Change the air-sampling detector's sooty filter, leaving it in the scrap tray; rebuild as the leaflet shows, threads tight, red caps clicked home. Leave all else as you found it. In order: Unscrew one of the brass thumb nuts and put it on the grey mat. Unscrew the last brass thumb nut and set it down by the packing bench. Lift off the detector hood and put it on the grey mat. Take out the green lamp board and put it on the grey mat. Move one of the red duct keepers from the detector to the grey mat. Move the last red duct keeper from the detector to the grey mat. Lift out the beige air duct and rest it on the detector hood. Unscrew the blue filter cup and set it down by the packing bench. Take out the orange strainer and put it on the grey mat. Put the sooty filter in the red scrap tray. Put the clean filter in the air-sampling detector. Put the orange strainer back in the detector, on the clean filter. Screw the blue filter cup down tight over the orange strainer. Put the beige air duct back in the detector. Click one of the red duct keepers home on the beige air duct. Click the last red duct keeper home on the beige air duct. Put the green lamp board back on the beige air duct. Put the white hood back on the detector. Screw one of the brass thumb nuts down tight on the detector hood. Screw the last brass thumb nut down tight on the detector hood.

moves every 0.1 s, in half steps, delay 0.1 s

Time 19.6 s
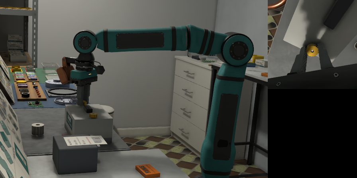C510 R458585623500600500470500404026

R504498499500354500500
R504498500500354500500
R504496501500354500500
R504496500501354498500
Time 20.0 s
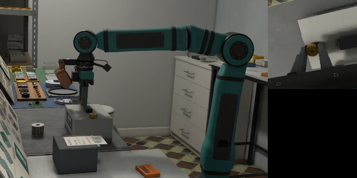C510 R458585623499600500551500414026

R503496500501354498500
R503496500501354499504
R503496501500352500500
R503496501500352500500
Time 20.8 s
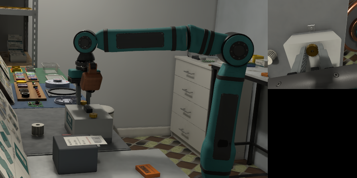C510 R459585623500600500581500559026

R503496500501362501500
R503496500502400499500
R503496501502444499500
hold
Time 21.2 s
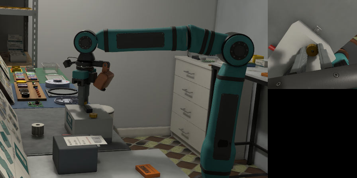C510 R459585623500600500523500597025

R502498500500494500500
hold
hold
hold
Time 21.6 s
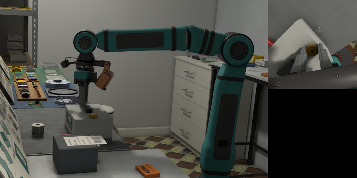C510 R459585623500600500518500598025

R502498500500548500510
R502498500500594500508
R502498500500632500500
R503498501500642500500
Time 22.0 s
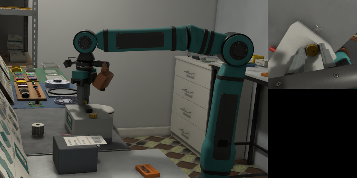C510 R459585623500600500555500584033

R503498501498646501500
R503496500499646501500
R503496499499646502500
R502498501500646500500
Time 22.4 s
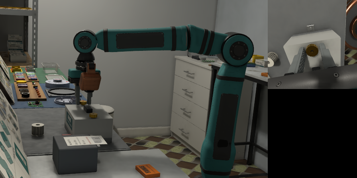C510 R459584623500600500599500516033

R502498500500646500500
R502498500500646500500
R502498499501646502500
R502498499501646502500
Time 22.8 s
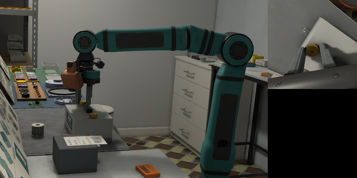C510 R459584623500600500578500438033

R503498500501646502500
R503498500499646502500
R502498501499646502500
R502498501499646502500
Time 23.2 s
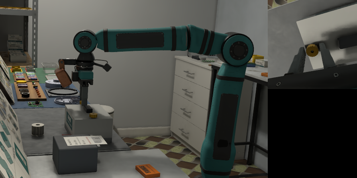C510 R459584623500600500506500400033

R502498500500646500500
R502498500500646500500
R502498499500646500500
R502498499500648500500
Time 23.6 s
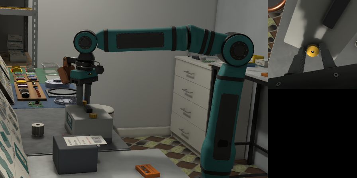C510 R459585623500600500430500428033

R501498499500648500500
R503498499500646500500
R502498501500646500500
R502498500500646500500
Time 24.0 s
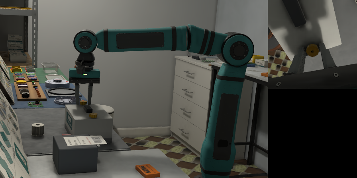C510 R459585623500600500400500504033

R502498500500646500500
R502498500500646500500
R502498499500646500500
R503496500500638500500
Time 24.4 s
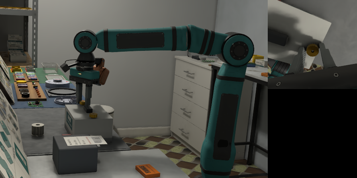C510 R459585623500600500436500577033

R502496501500600500500
R502498501498556499500
hold
hold
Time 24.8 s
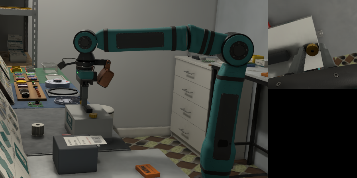C510 R459585623500600500475500597033

hold
hold
R502496500500452500486
R502496500500406500500
R502496499500370500500
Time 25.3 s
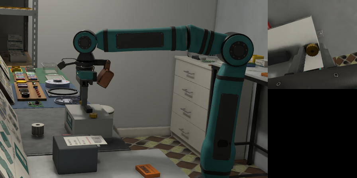C510 R459584623500600500464500593027

R503498499499358502500
R501498498499354502500
R502498499500354500492
R502498499501354502500
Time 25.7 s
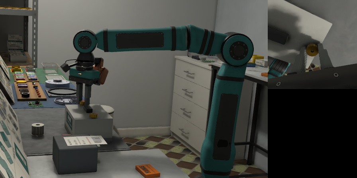C510 R459584623500600500408500539026

R502498499501354502500
R502498500500352500500
R502498498500352500500
R503498499500354500500
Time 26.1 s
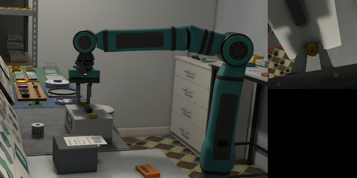C510 R459584623500600500409500458026

R503498499500354500500
R504498498500354500500
R504498499500354500500
R504498498500354500500
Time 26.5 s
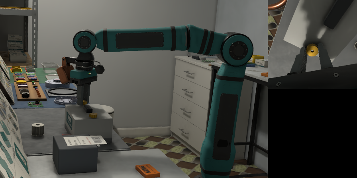C510 R458584623500600500470500405026

R504498499500354500500
R504498500500352500500
R504498499500352500500
R504496500500354500500
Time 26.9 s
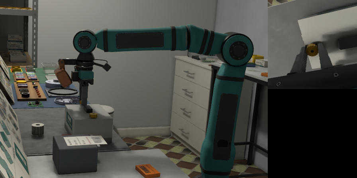C510 R458584623500600500551500414026

R503496500500354500500
R503496500500354500500
R503496501500354500500
R503496501500354500500
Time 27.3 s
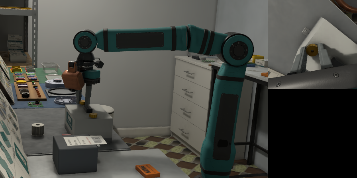C510 R459584623500600500600500490026

R502496500500354500500
R502496500500354500500
R502496501500354500500
R502496501500352500500
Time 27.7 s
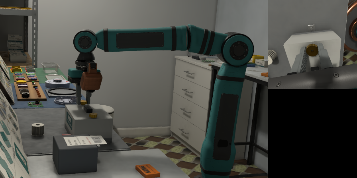C510 R459584623500600500581500559026

R503496500500360500500
R503496500500400500500
R502498499500446500500
hold
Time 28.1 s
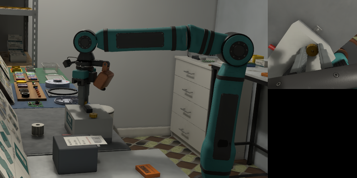C510 R459584623500600500522500597026

R502498500500494500500
hold
hold
hold
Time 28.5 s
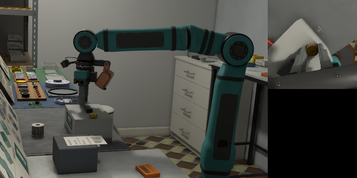C510 R459584623500600500518500598026

R502498500500546500510
R502498500500594500507
R502498500500632500500
R503496501500642500500
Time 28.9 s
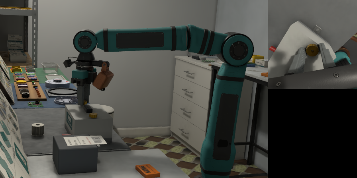C510 R459584623500600500555500584033

R503496501500644500500
R503498500500646500500
R503498499500646500500
R502498501500648500500
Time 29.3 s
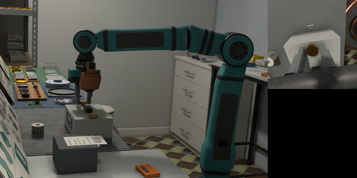C510 R459584623501600500599499516033

R502498500500646502500
R502498500500646502500
R502498499501646502500
R502498499500646500500
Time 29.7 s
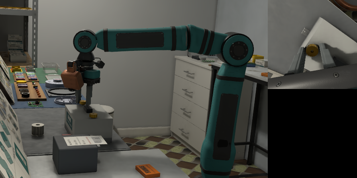C510 R459584623500600500578500438033

R502498499500646500500
R503498500500646500500
R502498501500646500500
R502498501500646500500
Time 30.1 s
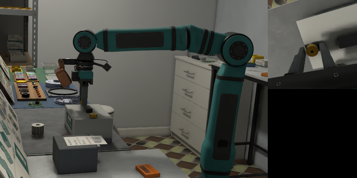C510 R459584623500600500507500400033

R502498500500646500500
R502496500500648502500
R502496499501648502500
R502498499500646500500
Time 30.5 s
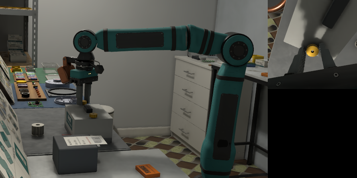C510 R459584623500600500430499429033

R503498500500646500500
R502498501501646498500
R502498501501646498500
R502498500500646500500
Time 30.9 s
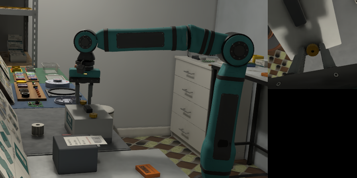C510 R459584623500600500400500504033

R502498500500646500500
R502498500500646500500
R502498499500646500500
R502498499500638500500
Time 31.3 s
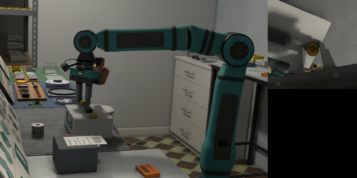C510 R459584623500600500436500577033

R503498500500600500500
R502498501500556500500
R502498501
hold
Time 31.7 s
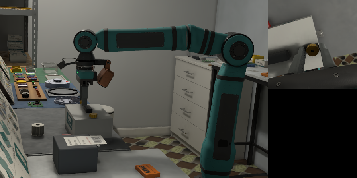C510 R459584623500600500475500597033

hold
hold
R502498500500454500487
R502498500500406500500
R502498499500368500500
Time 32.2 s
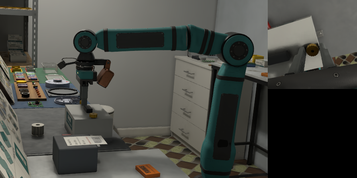C510 R459584623500600500464500593025

R503498499500356500500
R503498500500354500494
R502498499500354500500
R502498499500354500500
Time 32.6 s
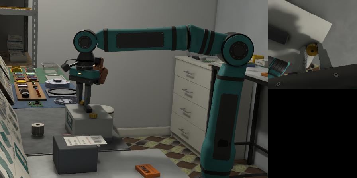C510 R459584623500600500408500539024

R502498499500354500500
R502498500500354500500
R502498498500354500500
R503498499500354500500
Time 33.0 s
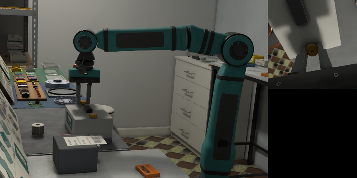C510 R459584623500600500409500458024

R503498499500354500500
R503498500500354500500
R504498499500354500500
R504498498500352500500
